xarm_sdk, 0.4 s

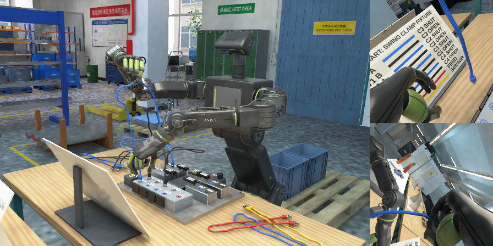R 615 2 476, 32 56 -76, -3 81 59, 0, tips 18 36 107, 19 52 109, 7 45 63, -10 43 56, -22 42 51. L 641 73 179, -8 -19 -98, -91 42 0, 34, tips 15 -22 124, 24 -72 125, 6 -72 125, -10 -40 66, -21 -39 60. Base. Camera 1321 975 612, -68 -70 -23, -72 69 3
right.set_servo_cartesian([614.5, 1.5, 476.1, 142.2, 16.1, 169.8])
right.set_gripper_position(0)
right.move_thumb(18.2, 36.2, 107.1)
right.move_index(18.9, 52.1, 108.7)
right.move_middle(6.9, 44.6, 62.9)
right.move_ring(-10.1, 42.8, 55.8)
right.move_little(-21.9, 42.0, 50.9)
left.set_servo_cartesian([640.6, 73.4, 178.9, -179.7, -12.1, -115.2])
left.set_gripper_position(305)
left.move_thumb(14.8, -22.1, 124.0)
left.move_index(23.6, -71.5, 125.2)
left.move_middle(5.9, -71.5, 125.5)
left.move_ring(-10.0, -40.4, 65.8)
left.move_little(-21.2, -38.9, 59.6)
base.move(0.0, 0.0, 0.0)

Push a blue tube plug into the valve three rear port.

right.set_servo_cartesian([614.5, 1.6, 476.4, 142.2, 16.0, 169.9])
right.move_thumb(18.0, 43.9, 103.4)
right.move_index(19.9, 44.8, 104.2)
right.move_middle(6.9, 44.6, 62.8)
right.move_ring(-10.3, 43.0, 55.4)
right.move_little(-21.4, 41.8, 51.4)
left.set_servo_cartesian([640.6, 73.3, 178.8, -179.7, -12.1, -115.2])
left.set_gripper_position(302)
left.move_thumb(15.0, -22.7, 124.1)
left.move_index(23.6, -71.6, 125.2)
left.move_middle(5.9, -71.6, 125.5)
left.move_ring(-10.0, -40.5, 65.3)
left.move_little(-20.9, -38.8, 59.7)
base.move(0.0, 0.1, 0.0)
